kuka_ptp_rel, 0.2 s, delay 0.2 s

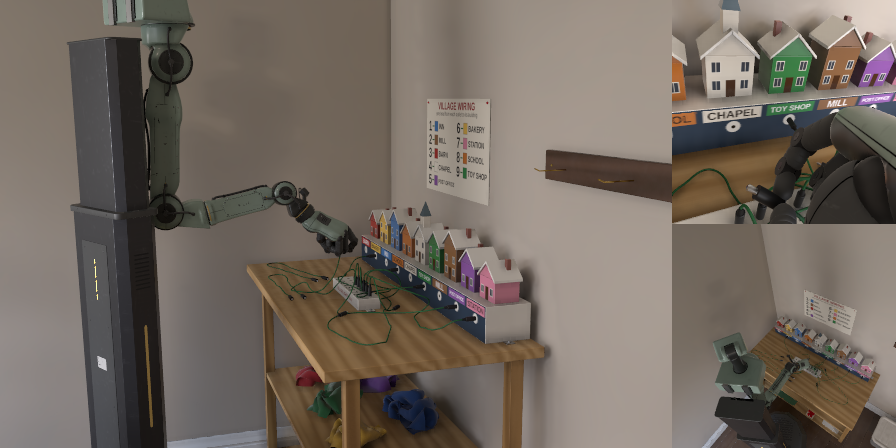R joints 31 -10 112 -8 -58 49, 494 -234 137, 40 14 -90, 35 -94 1, 0, tips 24 47 128, 31 70 131, 8 54 76, -14 51 68. Torso joints 794. Base. Camera -1096 -1793 613, 70 69 -17, 70 -71 -2

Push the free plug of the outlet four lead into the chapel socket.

PTP_REL {A1 -0.16, A2 -0.02, A3 -0.20, A4 -0.35, A5 0.27, A6 0.54}
